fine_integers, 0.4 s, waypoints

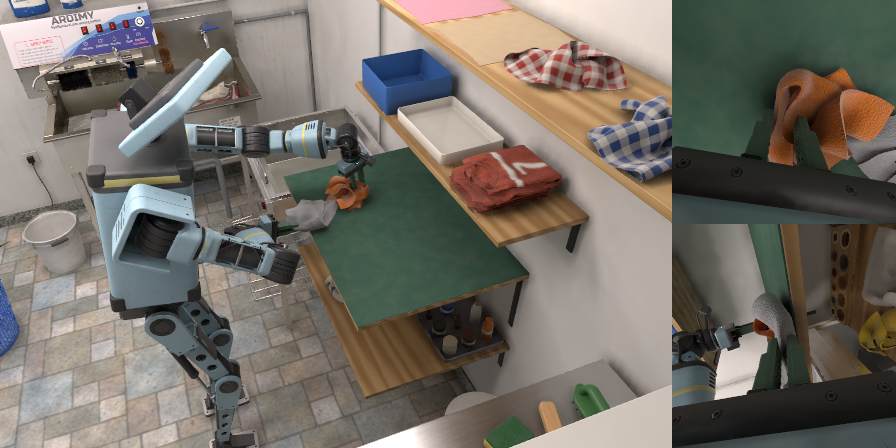R 387 65 910, 96 20 -20, -19 -5 -98, 8. L 656 180 944, 17 6 -98, -92 -34 -18, 25. Base. Camera 157 -1357 2092, 20 75 -64, 95 -30 -5
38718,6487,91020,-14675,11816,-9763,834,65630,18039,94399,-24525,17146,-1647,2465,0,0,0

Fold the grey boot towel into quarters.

38704,6475,91031,-14645,11806,-9779,658,65524,17941,95150,-24458,17340,-1605,3019,21,0,0
